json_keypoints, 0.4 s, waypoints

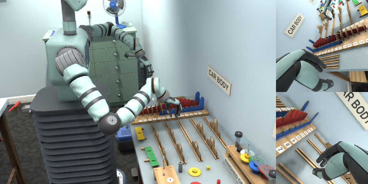R 497 -195 71, 1 0 -100, 100 8 1, 13, tips 13 26 104, 18 52 106, 3 52 106. L 408 193 137, 0 0 -100, -70 71 0, 30, tips 12 -18 105, 18 -60 106, 4 -61 105. Base. Camera 265 -1310 751, 5 90 -43, 100 -8 -5
{"right": {"points": [495.9, -195.4, 190.9, 480.3, -196.3, 70.8, 513.3, -193.8, 71.1], "thumb": [12.8, 26.3, 104.5], "index": [18.0, 52.2, 105.7], "middle": [3.2, 51.8, 105.7]}, "left": {"points": [407.7, 192.6, 256.9, 390.2, 210.2, 136.9, 425.2, 174.8, 136.9], "thumb": [12.5, -18.0, 104.8], "index": [17.9, -60.2, 106.0], "middle": [3.6, -60.5, 105.5]}, "base": [0.0, 0.0, 0.000]}

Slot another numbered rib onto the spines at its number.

{"right": {"points": [541.6, -349.6, 186.2, 528.3, -350.5, 65.7, 561.7, -347.8, 66.7], "thumb": [12.8, 26.1, 104.5], "index": [17.6, 52.8, 105.7], "middle": [3.2, 51.7, 105.7]}, "left": {"points": [407.5, 192.1, 257.0, 389.9, 209.8, 137.0, 425.1, 174.3, 137.0], "thumb": [12.2, -18.1, 104.8], "index": [17.9, -60.3, 106.0], "middle": [3.9, -60.9, 105.4]}, "base": [0.0, -0.1, 0.000]}
